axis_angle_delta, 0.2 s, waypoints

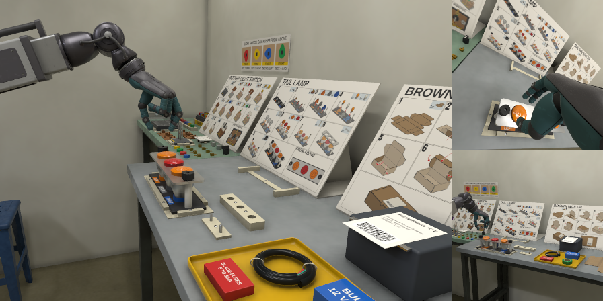R 640 120 144, 1 1 -100, 100 -7 1, 38, tips 14 21 121, 24 74 123, 6 74 122, -8 29 71, -18 30 63. Base. Camera 727 -732 282, 9 97 -23, 100 -9 3

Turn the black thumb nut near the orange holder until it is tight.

position: -0.1 -2.9 3.3; rotation: -0.05 0.02 1.00 0.7; gripper: 4.0; thumb: 0.0 -0.1 0.0; index: 0.0 0.1 0.0; middle: 0.0 0.1 0.0; ring: 0.0 0.1 0.3; little: 0.0 0.2 0.7
base: 0.0 0.0 0.0
